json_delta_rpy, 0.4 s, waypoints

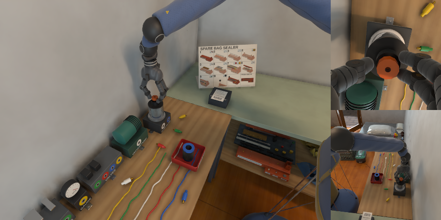R 888 -27 201, -1 0 -100, -98 -18 1, 37, tips 0 -30 177, 15 29 178, -15 29 178. Camera 399 528 725, 46 -61 -64, -82 -57 -5

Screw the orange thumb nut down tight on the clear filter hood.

{"arm": {"position": {"x": -1.3, "y": 0.8, "z": 0.3}, "rotation": {"roll": 0.2, "pitch": 0.1, "yaw": 50.0}, "thumb": {"thumb_x": 0.0, "thumb_y": -0.8, "thumb_z": -0.5}, "index": {"index_x": 0.0, "index_y": -0.1, "index_z": 0.1}, "middle": {"middle_x": 0.0, "middle_y": 0.1, "middle_z": -0.1}}}
